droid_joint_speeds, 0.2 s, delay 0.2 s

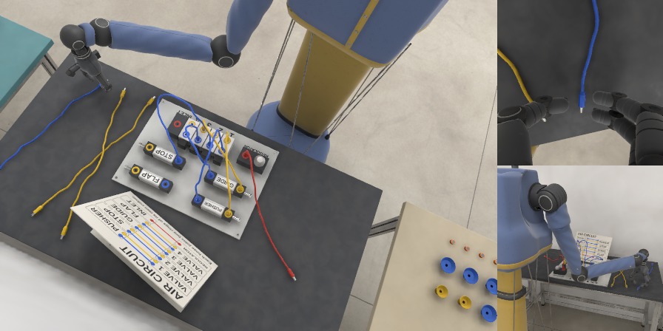R joints 18 7 51 90 -32 -110 79, 598 -696 34, -1 0 -100, -16 -99 0, 36, tips 0 -29 159, 15 29 160, -15 29 160. Torso joints 922. Base. Camera 951 110 1251, -32 -10 -94, -56 82 10

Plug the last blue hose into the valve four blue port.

[-0.03, 0.04, -0.04, -0.10, 0.02, 0.12, 0.03, 0.83, 0.000, -0.006, 0.000, 0.000, -0.005, 0.000, 0.000, -0.006, 0.000, 0.000, 0.000, 0.000, 0.00]
